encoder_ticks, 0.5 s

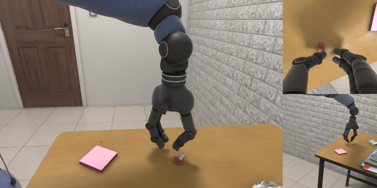R joints 88 11 -133 27 -64 37 -31, 1064 -331 45, 0 1 -100, -83 56 0, 18, tips 0 -21 177, 15 19 178, -15 19 178. Torso joints 694. Camera 956 -762 370, 6 92 -38, 100 -6 0
3048,2175,536,2350,1319,2467,1697,18,0,-21,177,15,19,178,-15,19,178,694

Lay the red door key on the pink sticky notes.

3013,2145,458,2233,1344,2557,1769,18,0,-21,177,15,20,178,-15,20,178,694
